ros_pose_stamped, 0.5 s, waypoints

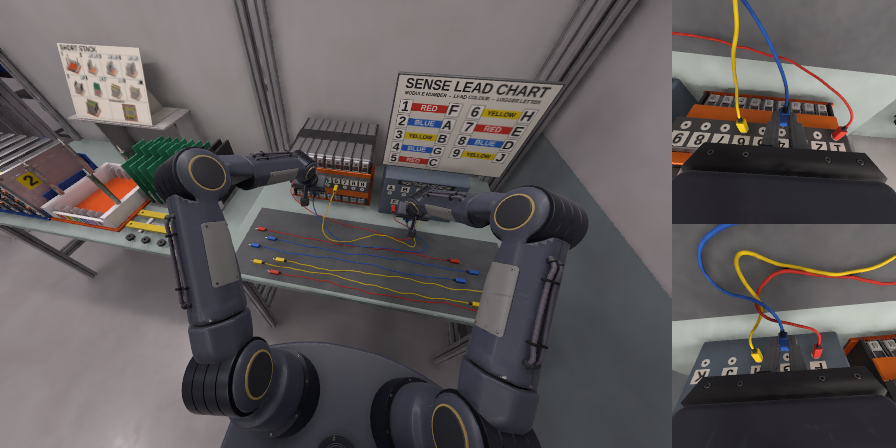R 673 -141 66, 49 0 -87, 0 100 0, 12. L 673 225 135, 49 1 -87, -2 100 0, 12. Base. Camera 50 16 718, 63 13 -77, 20 -98 0
right_pose: {position: {x: 0.6727, y: -0.1413, z: 0.0658}, orientation: {x: 0.002, y: 0.968, z: -0.002, w: 0.251}}
right_gripper: {position: 0.0117}
left_pose: {position: {x: 0.6731, y: 0.2247, z: 0.1350}, orientation: {x: -0.008, y: 0.968, z: 0.002, w: 0.251}}
left_gripper: {position: 0.0117}
base: {forward: 0.0000, left: 0.0000, turn_left: 0.000}

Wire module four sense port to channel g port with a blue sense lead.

right_pose: {position: {x: 0.6760, y: -0.1404, z: 0.0634}, orientation: {x: -0.002, y: 0.968, z: -0.001, w: 0.250}}
right_gripper: {position: 0.0000}
left_pose: {position: {x: 0.6763, y: 0.2244, z: 0.1332}, orientation: {x: -0.007, y: 0.968, z: 0.001, w: 0.251}}
left_gripper: {position: 0.0000}
base: {forward: -0.0002, left: -0.0001, turn_left: 0.000}
